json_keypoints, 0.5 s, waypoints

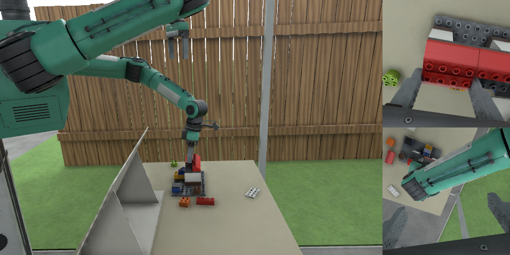R 579 5 504, 0 0 -100, 0 100 0, 110. L 572 -69 92, -15 9 -99, -52 -85 0, 63. Base. Camera 95 -943 521, 47 84 -29, 87 -50 -4
{"right": {"points": [579.1, 5.0, 623.7, 578.8, -60.1, 503.7, 578.8, 69.9, 503.7]}, "left": {"points": [588.9, -79.8, 210.6, 550.0, -104.5, 92.4, 593.0, -34.0, 92.3]}, "base": [0.0, 0.0, 0.000]}

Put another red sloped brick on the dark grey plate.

{"right": {"points": [578.6, 5.4, 623.9, 578.4, -59.8, 504.0, 578.5, 70.2, 503.8]}, "left": {"points": [587.7, -77.6, 194.5, 551.5, -98.4, 76.3, 589.4, -36.1, 76.2]}}
